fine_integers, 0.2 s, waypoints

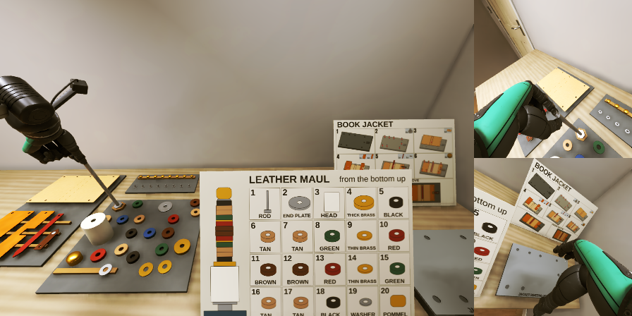R 379 -425 251, 0 0 -100, 97 -26 0, 96, tips 15 -12 123, 21 106 124, 4 106 125, -13 107 122, -28 104 102. L 558 468 223, 32 -9 -94, -31 -95 -1, 0, tips 15 -35 125, 16 -56 126, 6 -44 71, -10 -41 64, -21 -40 57. Base. Camera 158 6 465, 87 6 -49, 7 -100 -1
37858,-42517,25128,-24911,-19080,39,9600,1495,-1203,12307,2111,10564,12424,395,10632,12533,-1254,10667,12163,-2814,10435,10223,55757,46833,22340,30181,-4781,5163,38,1520,-3470,12453,1596,-5641,12562,633,-4375,7134,-978,-4074,6355,-2106,-3993,5736,0,0,0

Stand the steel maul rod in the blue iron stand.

37878,-42532,25117,-24910,-19080,40,9600,1492,-1201,12307,2112,10562,12425,393,10631,12533,-1256,10666,12164,-2816,10434,10224,57094,46281,22440,29895,-4718,6002,0,1532,-3573,12397,1599,-5538,12540,633,-4375,7196,-979,-4074,6455,-2106,-3893,5836,12,-11,2
